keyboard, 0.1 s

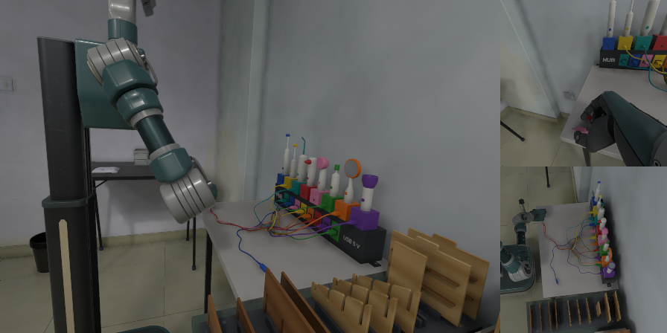R -171 322 975, -20 76 61, 94 -2 33, 13, tips 15 27 124, 15 66 125, 6 43 74, -10 40 66, -22 39 60. Base. Camera 355, 1 17 99, 100 -6 0

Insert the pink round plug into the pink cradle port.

> f2 i1
